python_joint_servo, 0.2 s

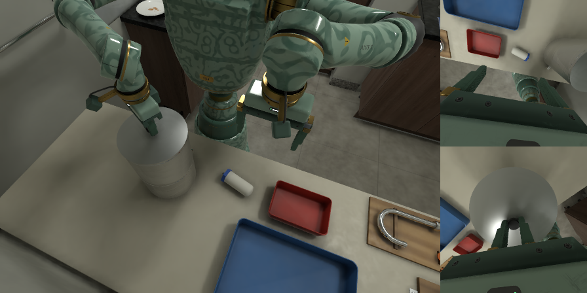R joints 107 4 -97 70 -111 108 -123, 513 8 302, 0 -1 -100, -46 -89 1, 23. L joints 113 53 -89 95 150 -131 91, 478 305 383, 0 0 -100, 0 -100 0, 110. Torso joints 371. Base. Camera 767 314 773, -49 -20 -85, -38 92 0
right.servo_j([1.875, 0.078, -1.701, 1.214, -1.939, 1.876, -2.146])
right.gripper.move(0.023)
left.servo_j([1.968, 0.926, -1.546, 1.651, 2.615, -2.294, 1.590])
left.gripper.move(0.110)
torso.move(0.371)
base.move(0.000, 0.000, 0.000)

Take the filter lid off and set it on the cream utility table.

right.servo_j([1.888, 0.075, -1.700, 1.206, -1.933, 1.887, -2.157])
right.gripper.move(0.000)
left.servo_j([1.968, 0.927, -1.546, 1.652, 2.615, -2.294, 1.591])
